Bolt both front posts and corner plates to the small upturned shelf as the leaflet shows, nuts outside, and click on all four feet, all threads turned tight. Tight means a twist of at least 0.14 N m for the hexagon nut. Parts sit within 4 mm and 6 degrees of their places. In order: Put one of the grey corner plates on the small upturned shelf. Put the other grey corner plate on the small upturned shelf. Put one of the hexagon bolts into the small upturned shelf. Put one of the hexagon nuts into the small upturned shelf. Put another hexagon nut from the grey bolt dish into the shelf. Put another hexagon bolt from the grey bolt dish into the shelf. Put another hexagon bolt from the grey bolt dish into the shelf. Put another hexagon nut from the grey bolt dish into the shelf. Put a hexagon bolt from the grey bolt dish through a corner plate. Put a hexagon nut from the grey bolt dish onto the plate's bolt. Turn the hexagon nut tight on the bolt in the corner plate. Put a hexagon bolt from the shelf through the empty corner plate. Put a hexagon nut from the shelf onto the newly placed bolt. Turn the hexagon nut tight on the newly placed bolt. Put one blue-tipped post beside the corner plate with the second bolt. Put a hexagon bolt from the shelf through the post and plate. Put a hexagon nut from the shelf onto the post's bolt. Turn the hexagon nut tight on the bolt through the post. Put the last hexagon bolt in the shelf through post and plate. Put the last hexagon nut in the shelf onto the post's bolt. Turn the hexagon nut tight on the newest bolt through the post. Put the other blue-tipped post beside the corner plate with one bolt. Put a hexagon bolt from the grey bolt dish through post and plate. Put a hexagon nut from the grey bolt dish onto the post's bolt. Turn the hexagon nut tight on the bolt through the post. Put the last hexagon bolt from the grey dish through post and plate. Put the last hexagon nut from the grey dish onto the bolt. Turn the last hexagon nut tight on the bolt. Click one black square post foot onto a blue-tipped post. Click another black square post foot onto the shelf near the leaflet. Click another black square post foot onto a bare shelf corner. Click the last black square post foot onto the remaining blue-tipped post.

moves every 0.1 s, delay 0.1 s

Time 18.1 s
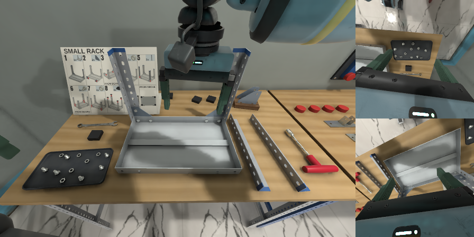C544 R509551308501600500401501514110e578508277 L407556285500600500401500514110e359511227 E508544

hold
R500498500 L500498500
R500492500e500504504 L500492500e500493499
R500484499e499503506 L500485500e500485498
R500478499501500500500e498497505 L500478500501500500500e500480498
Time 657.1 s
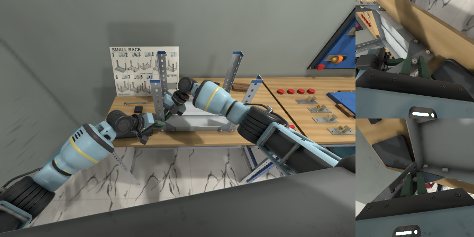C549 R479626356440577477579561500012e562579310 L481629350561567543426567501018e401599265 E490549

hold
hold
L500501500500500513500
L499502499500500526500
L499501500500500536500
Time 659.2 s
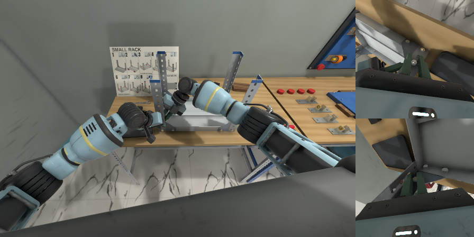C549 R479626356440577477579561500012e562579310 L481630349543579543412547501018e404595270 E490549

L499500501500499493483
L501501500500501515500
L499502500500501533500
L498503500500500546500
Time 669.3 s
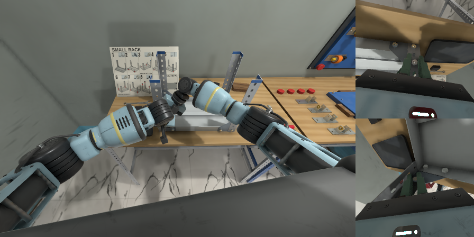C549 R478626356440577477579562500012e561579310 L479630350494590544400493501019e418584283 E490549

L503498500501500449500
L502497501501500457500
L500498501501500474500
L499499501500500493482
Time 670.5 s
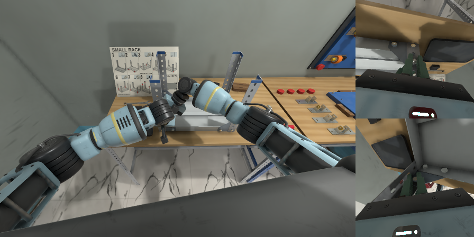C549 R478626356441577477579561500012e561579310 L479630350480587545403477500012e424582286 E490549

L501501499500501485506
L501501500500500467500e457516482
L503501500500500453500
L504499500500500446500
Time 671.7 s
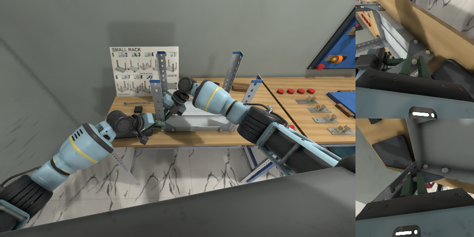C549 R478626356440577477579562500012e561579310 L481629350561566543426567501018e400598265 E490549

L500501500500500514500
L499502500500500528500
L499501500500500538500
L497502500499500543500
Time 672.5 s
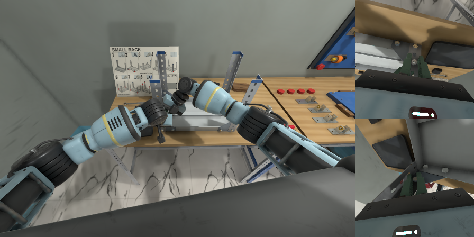C549 R478626356440577477579562500012e561579310 L479630350494590544400492501018e417585283 E490549

L498501499500500513500
L498501500500500520500e526487512
L500500500500500515500
L500500500500500503506
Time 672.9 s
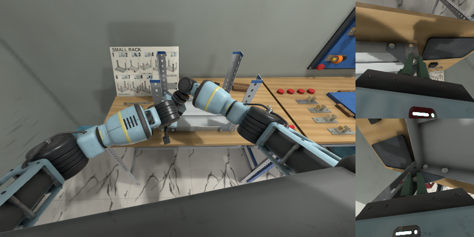C549 R478626356440577477579561500012e561579310 L478629350474586544404471501012e425581287 E490549

L501502500499500484500
L503501500499500466500
L504501499500500453500
L504500500500500446500e448531459
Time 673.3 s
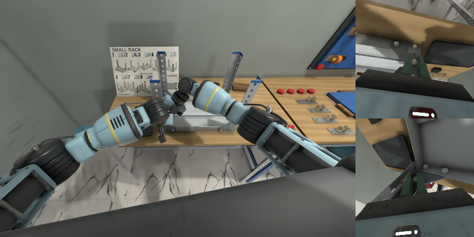C549 R478626356440577477579562500012e561579310 L480630350502590543400502501019e418584284 E490549

L503498500500500448500e458529458
L501496501501500456500
L500497501501500474500
L499498501501499490500
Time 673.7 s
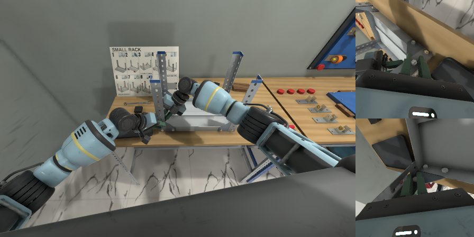C549 R479626356440577477579561500012e562579310 L481630349558569543423564501018e401596267 E490549

hold
hold
hold
L500501500500500513500
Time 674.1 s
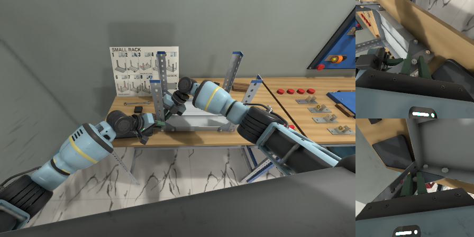C549 R478626356440577477579561500012e561579310 L481629350561566544426567501018e400598265 E490549

L499502500500500526500
L499501500500500534500
L498502499499500538500
L497500500500500537500
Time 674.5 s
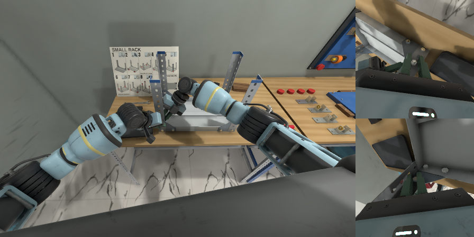C549 R478626356440577477579561500012e561579310 L480630350531584544406534501018e405592273 E490549

L497499501500500532500
L498499500500500519500e519486516
L499499500500500509482
L498501499500500517500
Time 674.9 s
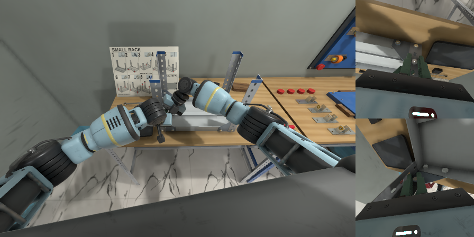C549 R478626356440577477579562500012e561579309 L479629350497590544400497501016e416584283 E490549

L499501499500500527500
L499500500500500521500
L500501499499500505506
L501502499499500484500
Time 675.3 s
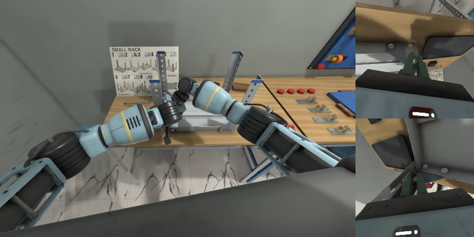C549 R478626356440577477579561500012e561579309 L478629350473585545405469500012e426580287 E490549

L502502500499500466500e458516481
L503501500500501453500
L504498500500501446500
L503497500500500448500e459530457
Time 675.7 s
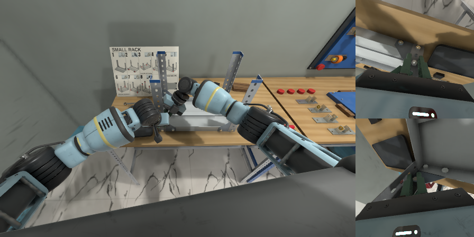C549 R478626356440577477579561500012e561579310 L480630349520588543402521501018e412587280 E490549

L501496501501499456500
L500497501501499474500
hold
L500499501501500498500
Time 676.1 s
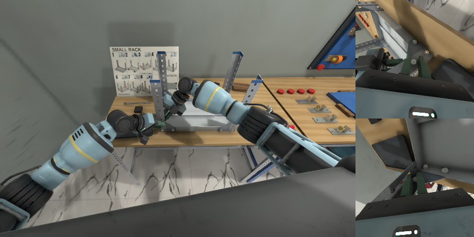C549 R479626356440577477579561500012e562579310 L481629349560567543425566500018e400597266 E490549

hold
hold
hold
L500502499499500517482
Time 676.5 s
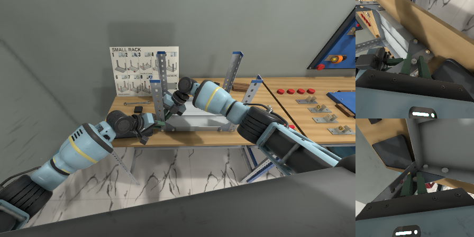C549 R478626356440577477579561500012e561579310 L481629350561566544426567501018e400597265 E490549

L500503499499500535500
L498502500500500548500
L497502500500500553500
L497501500500500551500e552469538
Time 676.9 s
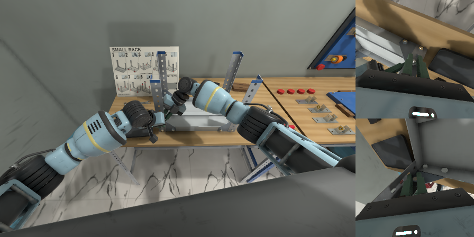C549 R479626356441577477579561500012e561579310 L480630350518588544402520501012e407590276 E490549

L497500500500501543500
L498499501500501525500
L499500500500501506510
L501501500500501484506
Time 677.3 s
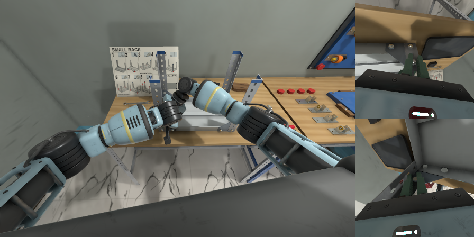C549 R478626356440577477579561500012e561579310 L478629350473586544405470500012e426580287 E490549

L503501500500501466500
L503501500500500453500e447525469
L503499500500500447500
L503498500500500449500
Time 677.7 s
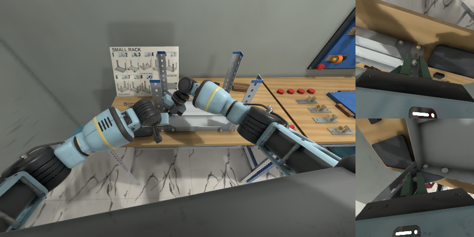C549 R479626356440577477579562500012e561579310 L480630350520588543402521501018e412587280 E490549

L502497500500500456500
L500498501501500473500
L499499501
hold
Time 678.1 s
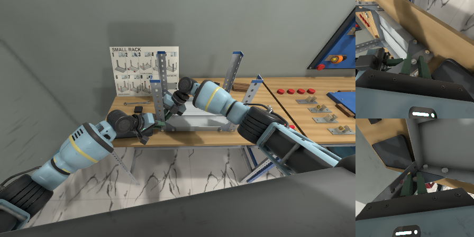C549 R479626356440577477579561500012e562579310 L481629349561567543426567501018e401597265 E490549

hold
hold
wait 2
L500501500500500502482
L500501500500500512500
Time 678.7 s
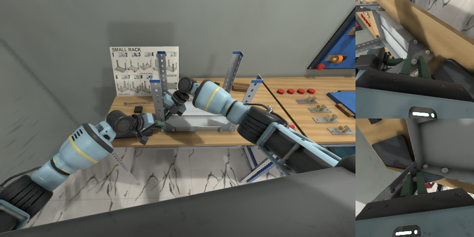C549 R478626356440577477579561500012e561579310 L481629349561567543426567501018e400598265 E490549

L499501499500500524500
L499502499500500533500e517476530
L499501500500500536500
L499500500500500524500
